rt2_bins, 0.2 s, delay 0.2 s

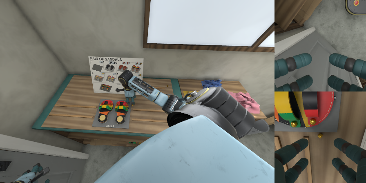R 434 -268 943, -12 -5 -99, 73 -68 -5, 39, tips 19 -26 131, 19 29 131, -19 28 131, -19 -29 131. L 343 315 961, 17 0 -98, -98 0 -17, 22, tips 19 19 109, 19 -19 109, -19 -19 109, -19 19 109. Base. Head -40 53. Camera 110 -48 1565, 46 -39 -80, -64 -77 0

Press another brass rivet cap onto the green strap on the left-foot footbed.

0 124 125 128 127 129 124 208 128 130 127 128 128 127 128 125 127 128 129 127 128 128 128 128 128 128 206 128 128 128 128 128 128 128 128 128 128 128 128 128 128 128 128 128
